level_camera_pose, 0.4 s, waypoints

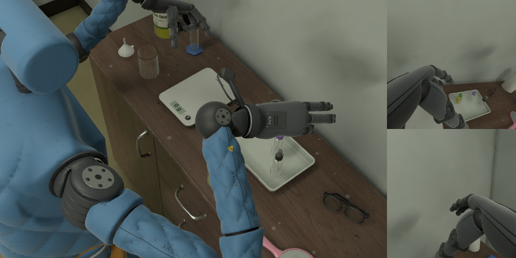R 210 811 670, 47 68 57, 88 -34 -32, 92, tips 17 -8 124, 28 100 125, 6 101 125, -13 40 67. L -21 946 1048, 37 64 -67, -82 -11 -56, 61, tips 17 8 123, 28 -95 126, 6 -44 75, -13 -40 67. Camera 1273, -1 79 61, 100 2 0
R552703417547568557588466468092t500500500i500500500m500500500r500500500 L495736512537564433418489444061t500500500i500500500m500500500r500500500

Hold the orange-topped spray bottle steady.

R552722424531570565595474483073t500511500i500491500m500489500 L497742504537567435420487441035t500480500i498519499
